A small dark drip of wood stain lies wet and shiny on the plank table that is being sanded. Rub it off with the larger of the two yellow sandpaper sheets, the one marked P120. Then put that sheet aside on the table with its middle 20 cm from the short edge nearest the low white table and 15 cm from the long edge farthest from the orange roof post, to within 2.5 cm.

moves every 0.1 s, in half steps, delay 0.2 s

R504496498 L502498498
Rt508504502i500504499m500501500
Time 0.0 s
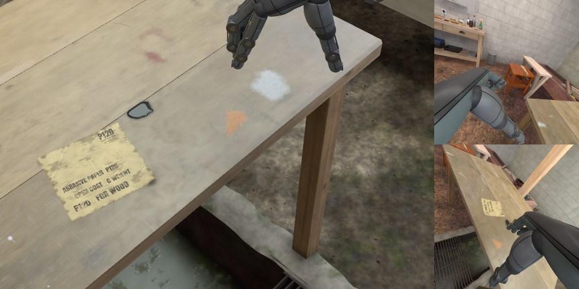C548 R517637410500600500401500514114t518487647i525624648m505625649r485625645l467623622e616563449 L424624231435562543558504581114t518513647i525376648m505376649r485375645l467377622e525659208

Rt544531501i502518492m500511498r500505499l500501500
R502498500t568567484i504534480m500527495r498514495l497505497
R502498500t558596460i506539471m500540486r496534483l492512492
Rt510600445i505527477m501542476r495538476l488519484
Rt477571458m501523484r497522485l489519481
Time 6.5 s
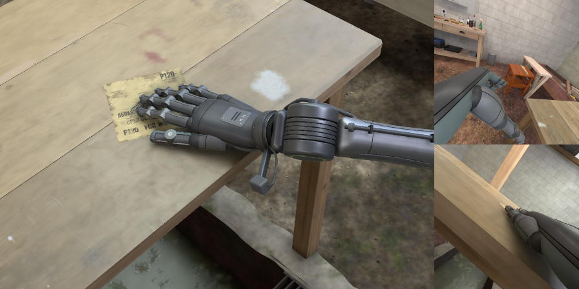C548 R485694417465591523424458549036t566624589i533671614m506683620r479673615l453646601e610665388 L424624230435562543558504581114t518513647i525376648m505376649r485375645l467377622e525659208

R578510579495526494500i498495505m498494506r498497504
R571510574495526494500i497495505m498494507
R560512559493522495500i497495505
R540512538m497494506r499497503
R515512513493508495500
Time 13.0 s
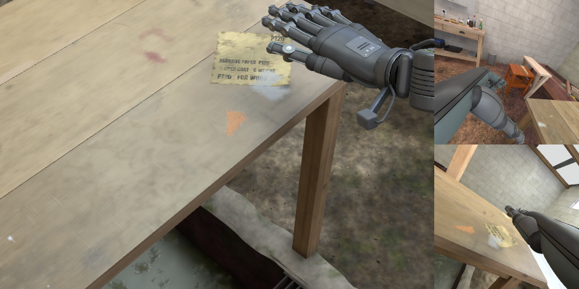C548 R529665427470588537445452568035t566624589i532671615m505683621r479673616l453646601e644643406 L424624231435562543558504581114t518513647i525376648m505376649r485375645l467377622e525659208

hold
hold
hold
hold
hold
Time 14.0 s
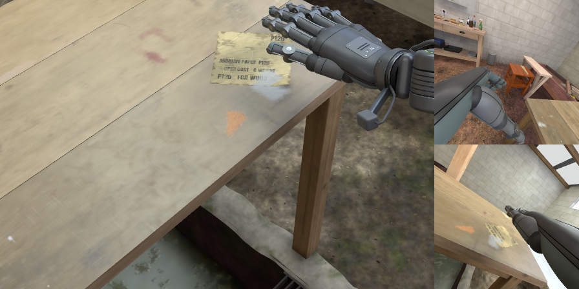C548 R529665426470588537445452568035t566624589i532671615m505683621r479673616l453646601e644644405 L424624231435562543558504581114t518513647i525376648m505376649r485375645l467377622e525659208

hold
hold
hold
hold
hold
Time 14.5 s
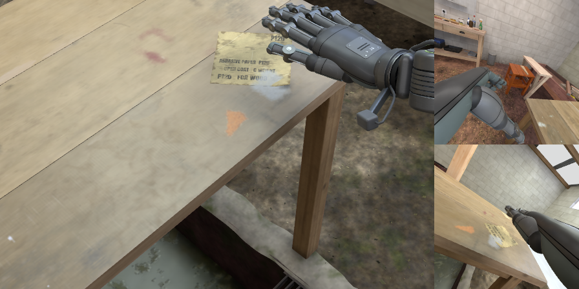C548 R529665426470588537445452568035t566624589i532671615m505683621r479673616l453646601e644644405 L424624231435562543558504581114t518513647i525376648m505376649r485375645l467377622e525659208

hold
hold
hold
hold
hold
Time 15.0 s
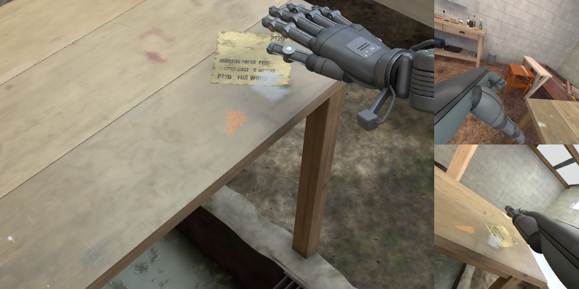C548 R529665426470588537445452568035t566624589i532671615m505683621r479673616l453646601e644644405 L424624231435562543558504581114t518513647i525376648m505376649r485375645l467377622e525659208

done
